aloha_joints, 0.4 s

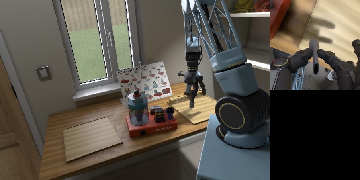R joints 33 25 -33 126 22 35 30, 308 -448 152, -1 -1 -100, -36 -93 1, 6, tips 0 -16 175, 30 95 176, 0 13 178, -30 95 176. Torso joints 506. Base. Camera 119 649 699, 44 -80 -40, -89 -44 -10
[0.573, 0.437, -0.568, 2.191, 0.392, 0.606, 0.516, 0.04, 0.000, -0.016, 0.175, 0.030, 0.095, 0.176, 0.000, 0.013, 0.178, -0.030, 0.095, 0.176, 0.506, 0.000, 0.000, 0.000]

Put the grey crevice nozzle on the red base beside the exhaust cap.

[0.351, 0.437, -0.660, 2.176, 0.428, 0.651, 0.942, 0.00, 0.000, -0.007, 0.172, 0.030, 0.095, 0.176, 0.000, -0.002, 0.172, -0.030, 0.096, 0.176, 0.506, 0.000, 0.000, 0.000]
